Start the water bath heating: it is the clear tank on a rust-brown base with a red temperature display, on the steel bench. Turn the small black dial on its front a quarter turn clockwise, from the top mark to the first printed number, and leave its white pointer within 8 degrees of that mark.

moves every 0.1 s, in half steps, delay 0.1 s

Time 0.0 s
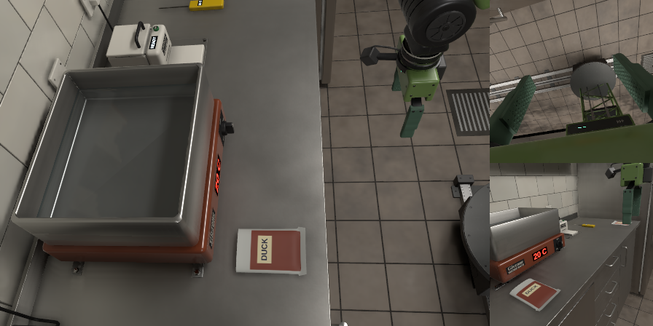C558 R553669382500600500503500600104e642533391

hold
R496502500499500502500
R486508502498502504500
R471518507498502510500
R452528509495502515500
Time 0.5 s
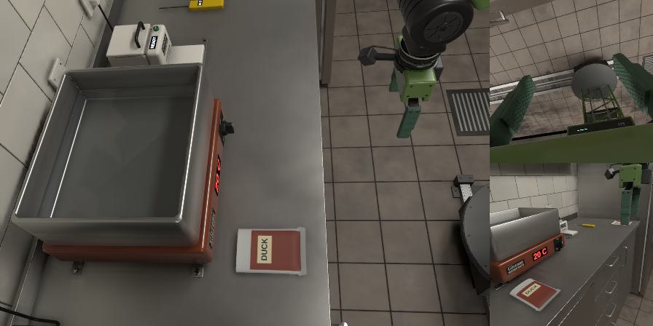C558 R549671383496600499503501600104e640533391

R434536514495504520500
R415546519495506526500
R405552521495508531500
R403554526497508531500
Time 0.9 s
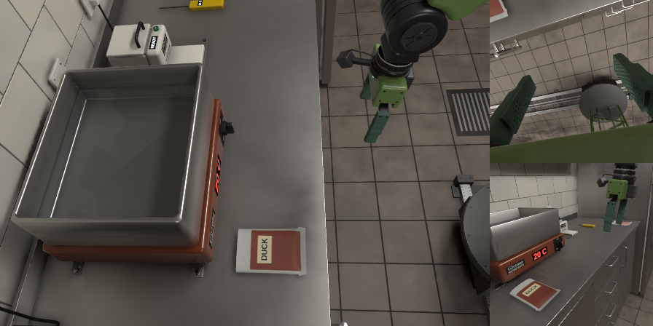C558 R532680387478598496507506600104e629538393

R400554527499506532500
R402552528499506532500
R404550529501508531500
R403550531503508532500
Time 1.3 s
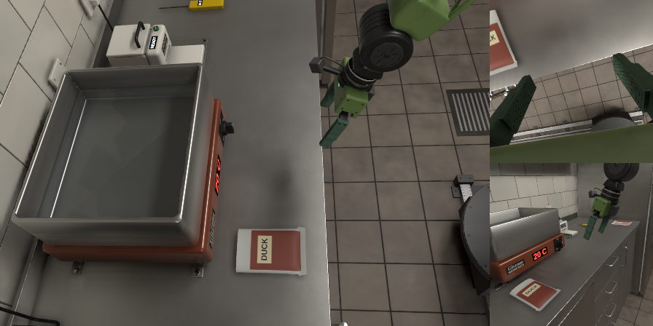C558 R511691393457590497511508599104e613546395

R398552531506508536500
R394556536508508536500
R392556539510508535500
R394554540512510536500
